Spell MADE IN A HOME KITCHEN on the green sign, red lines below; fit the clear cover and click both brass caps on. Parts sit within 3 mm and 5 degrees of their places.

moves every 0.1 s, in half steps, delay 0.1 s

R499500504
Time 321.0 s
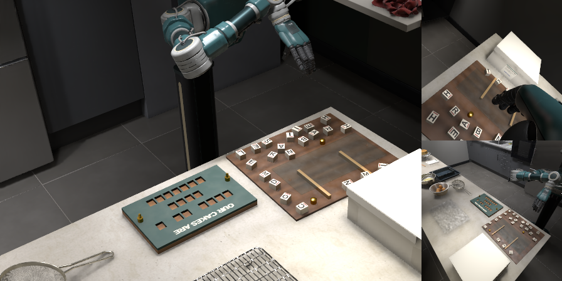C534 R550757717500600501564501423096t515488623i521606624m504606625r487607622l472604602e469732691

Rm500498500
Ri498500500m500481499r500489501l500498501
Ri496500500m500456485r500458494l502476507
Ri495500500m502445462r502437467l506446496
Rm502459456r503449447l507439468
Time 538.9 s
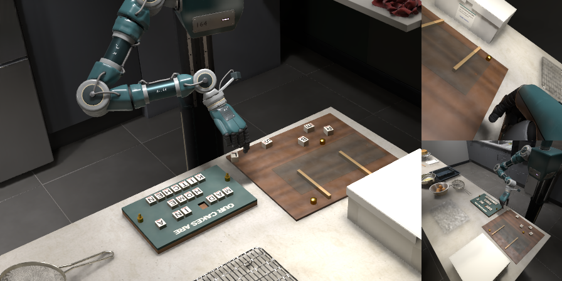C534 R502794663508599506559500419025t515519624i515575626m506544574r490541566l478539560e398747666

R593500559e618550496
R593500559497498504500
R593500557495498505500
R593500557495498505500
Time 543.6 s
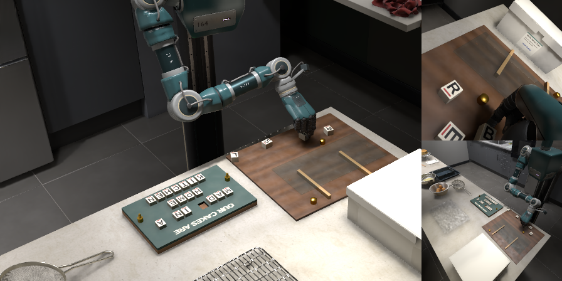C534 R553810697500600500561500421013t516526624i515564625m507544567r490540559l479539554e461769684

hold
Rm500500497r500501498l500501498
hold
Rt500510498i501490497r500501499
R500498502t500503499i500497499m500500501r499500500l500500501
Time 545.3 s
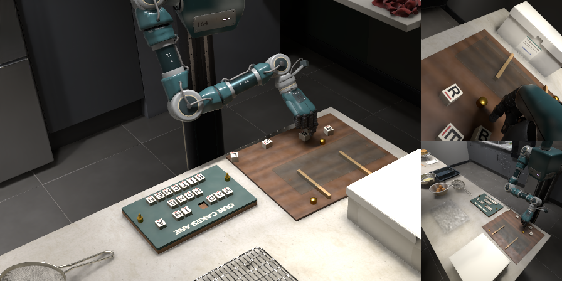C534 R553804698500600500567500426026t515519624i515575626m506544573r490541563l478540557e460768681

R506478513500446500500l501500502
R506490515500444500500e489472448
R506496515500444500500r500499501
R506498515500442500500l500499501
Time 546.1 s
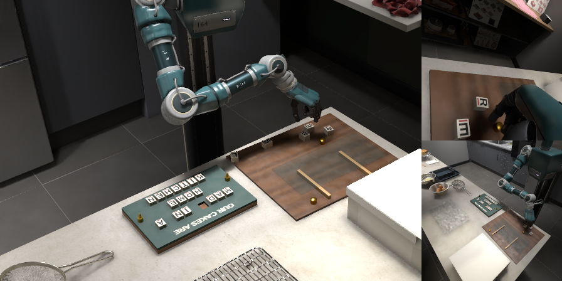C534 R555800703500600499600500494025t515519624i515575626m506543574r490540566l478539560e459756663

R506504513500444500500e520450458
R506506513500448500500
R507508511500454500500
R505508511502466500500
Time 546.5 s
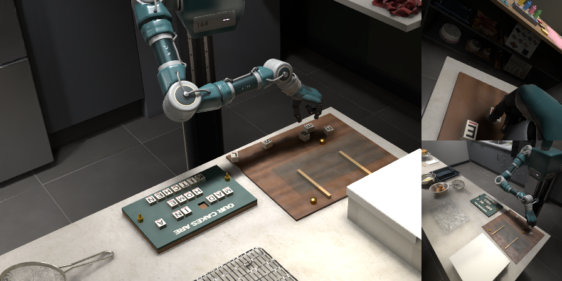C534 R557801705500600499595500532025t515519624i515575626m506543574r490540566l478539560e463746656

R503506508502478500500
R501504504500488500500
hold
R500500502500500500500
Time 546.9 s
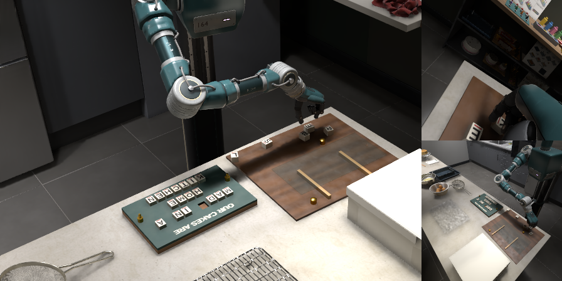C534 R557802706500600500589500545025t515519624i515575626m506543574r490540566l478539560e465744655

hold
hold
R501508506
R503516510
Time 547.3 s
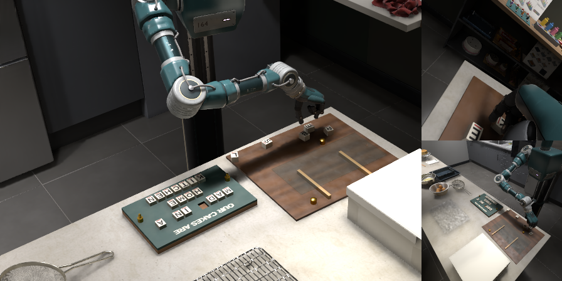C534 R557802706500600500589500545025t515519624i515575626m506543574r490540566l478539560e465744655

R504528515
R504534513
R501532508
R499522504
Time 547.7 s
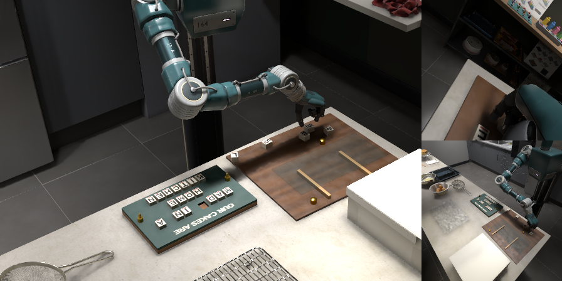C534 R558807708500600500589500545025t515519624i515575626m506543574r490540566l478539560e465747658

R500512502500500500500
hold
hold
hold
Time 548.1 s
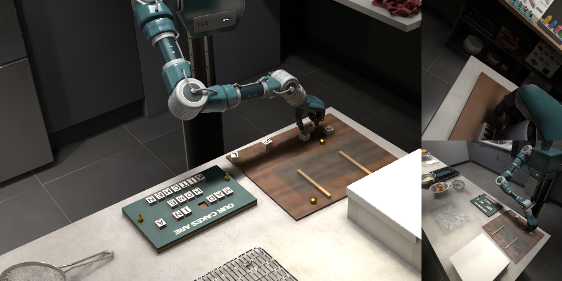C534 R558810708500600500589500545025t515519624i515575626m506543574r490540566l478539560e465748659

R500500502t500505500i500495500
R500502502
Ri500494500
R500502502t500504500i500494500
Ri500494500
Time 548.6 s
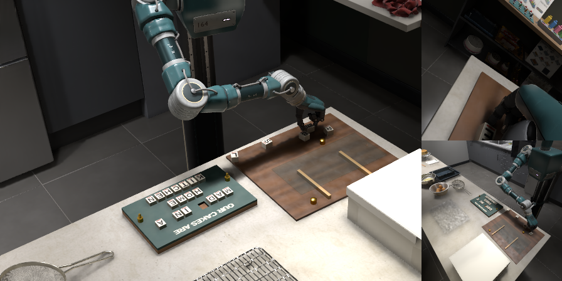C534 R558810708500600500589500545018t515523624i515569626m506543574r490540566l478539560e465748659

R500498502t500503500i500494500
R500496502t500504500
R500492502t500504499i500495498
R500480502t500509498i501491497m500500497r500500497l501500498
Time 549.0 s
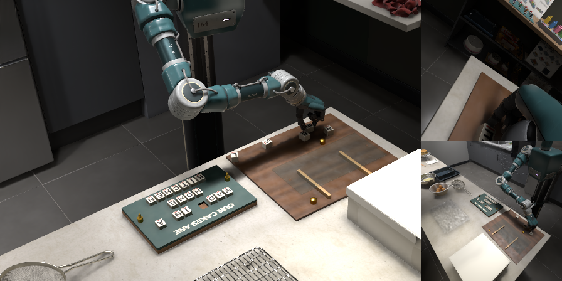C534 R558809708500600500589500545014t515525625i515565626m506544574r490540566l478539560e465748659

R498464500500498500500t501512497i502487496
R491444493500496500500t501513497m500500497r500500497l501501497
R480430481500490500500t501513497m500500497r500500497l501500497
R459442458500478500500m500500497r500500497
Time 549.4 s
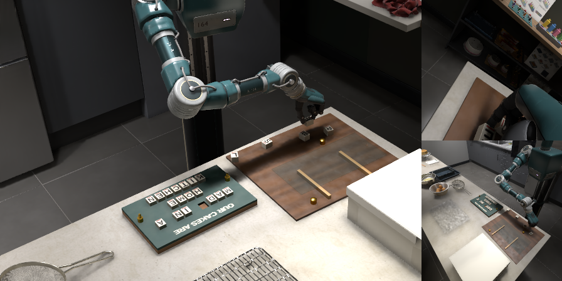C534 R556799706500600500588500548013t515526624i516564625m506544570r490540562l479540556e464743654

R438464437500464502500m500500497r500500497l500500498
R424486423500458502500
R422494419500456500500m500500497r500500497l500500498
R424500419502458500500
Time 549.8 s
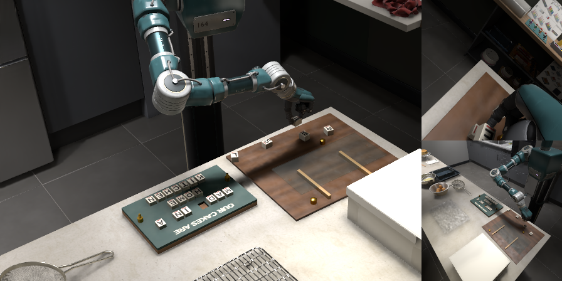C534 R544794694500600500574500567013t515526624i516564625m506544568r490540560l479540554e456734646

R424500419502458500500m500500497r500501498l500501498
R424502421500456502500
R424500419500456502500m500501498r499501499l500501499
R424502419500456502500e459480492
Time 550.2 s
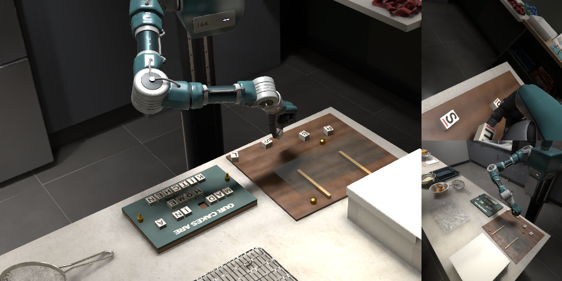C534 R527794675500600500548500588013t515526624i516564625m506544564r490541557l479540552e440729642

R424502419500456502500m500501499r499501499l500501499e465478493
R424502421500456502500e471480494
R424502419500456502500e475482494
R424500419500456502500r500502499e483482494
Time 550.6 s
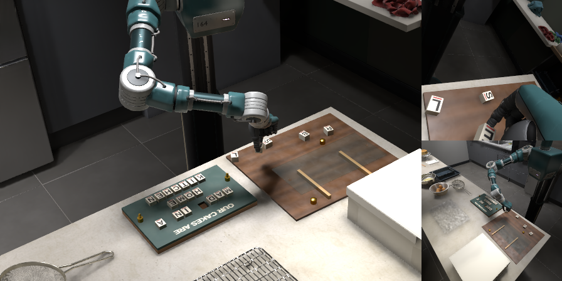C534 R513794661500600500523500597013t515526624i516564625m506545563r490542557l478541551e434726641

R424500419500456502500e485480494
R424502419500456502500e489480494
R424502419500456502500
R424500419500456502500
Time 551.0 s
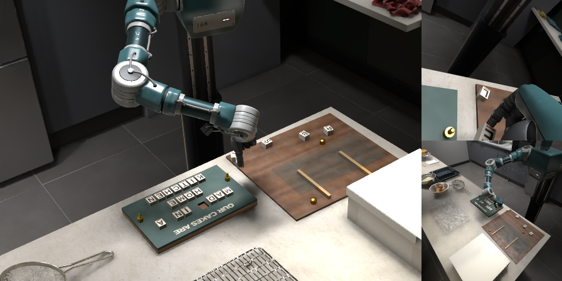C534 R497794644501600501492499600013t515526624i516564625m506545563r490543556l478542551e430722640

R422500419498456502500
R422502419498456502500
R424504421498458502500e499482494
R431512428500462502500e505486495
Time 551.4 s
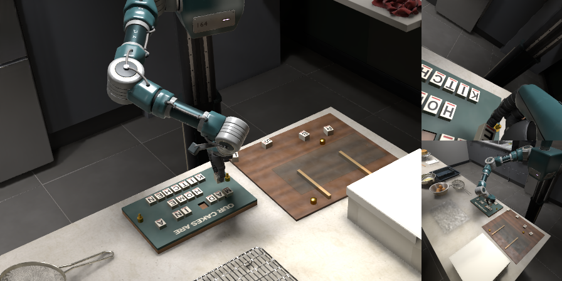C534 R480795625501600501460500591013t515526624i516564625m506545563r490543556l478542551e427718639

R442520439497466504500e508494497
R463530463497478504500
R484530484498490502500
R496520497
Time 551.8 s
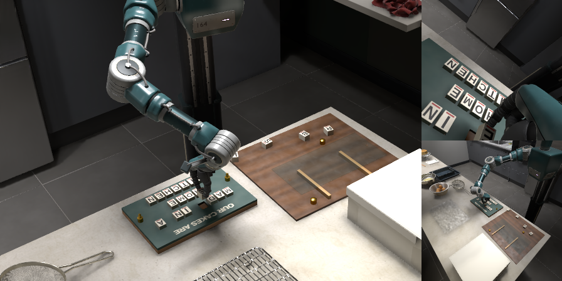C534 R471799617500600501446499584013t515526624i516564625m506545563r490543556l478542551e428717639

R500508502
hold
hold
R502498502
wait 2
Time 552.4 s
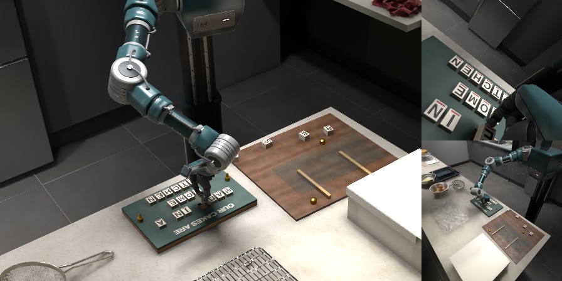C534 R471801616500600500445500584013t515526624i516564625m506545563r490543556l478542551e429719639

R503496505
hold
hold
hold
R500502502503500494500
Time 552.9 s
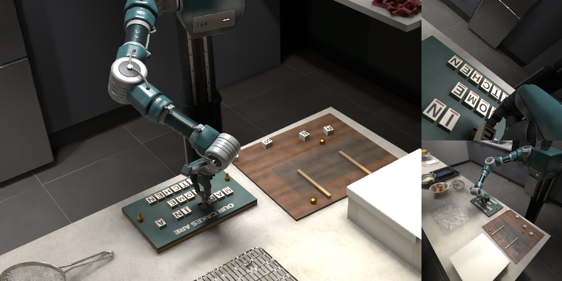C534 R471801616500600500445500584013t515526624i516564625m506545563r490543556l478542551e429718639

R497502504506502489500
R497504506509506481500
R497506506509508479500
R497506506507506481500
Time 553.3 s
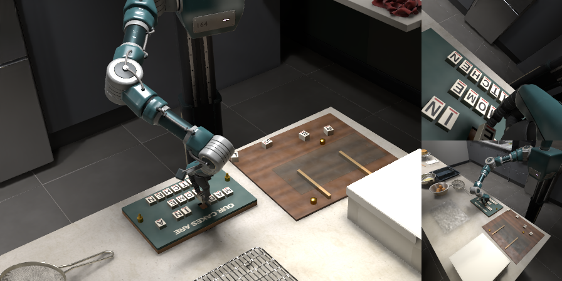C534 R471802617511599505448501586013t515526624i516564625m506545563r490543556l478542551e425720640

R497504506506504485500
hold
Rt502513497
hold
